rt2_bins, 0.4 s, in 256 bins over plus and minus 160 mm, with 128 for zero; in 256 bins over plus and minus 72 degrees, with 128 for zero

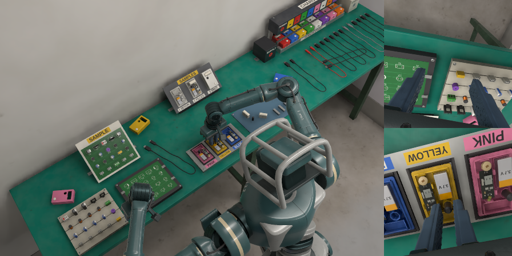R 461 -72 48, -1 0 -100, 0 100 0, 16. L 344 392 133, 22 14 -97, -1 99 14, 60. Base. Camera -282 543 1474, 49 -33 -81, -60 -80 -3

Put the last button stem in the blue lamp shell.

0 128 109 148 128 128 128 209 128 128 128 128 128 128 115 128 128 128
